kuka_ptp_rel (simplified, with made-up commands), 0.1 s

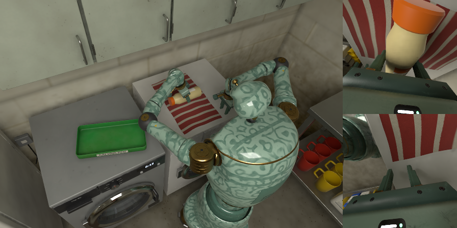R joints 115 44 -104 134 122 -96 31, 374 -153 48, 0 0 -100, 100 -5 0, 38. L joints 93 23 -71 89 122 -102 4, 542 20 91, -1 -38 -92, 100 -4 0, 66. Torso joints 232. Base. Camera -198 601 1105, 51 -34 -79, -50 -87 5

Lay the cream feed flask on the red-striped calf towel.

L: PTP_REL {A1 -1.37, A2 -0.91, A3 -0.34, A4 -0.39, A5 -2.02, A6 1.18, A7 -0.45}
L: GRIP(60.2)
